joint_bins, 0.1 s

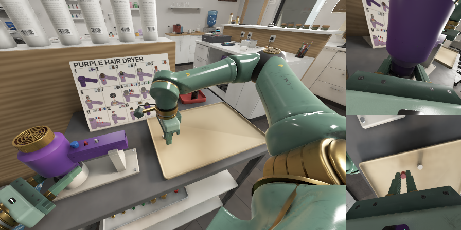R joints 125 59 -110 126 -113 98 -34, 431 -247 50, -1 0 -100, 93 -36 -1, 15. L joints 42 41 -42 115 102 -29 145, 532 43 66, 40 -91 -8, -92 -40 0, 53. Torso joints 205. Base. Head -42 39. Camera 191 -57 409, 58 -52 -62, -67 -75 0

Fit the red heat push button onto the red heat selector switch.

129 128 129 128 129 129 127 18 128 128 128 128 128 128 128 102 128 128 128 128 128 128
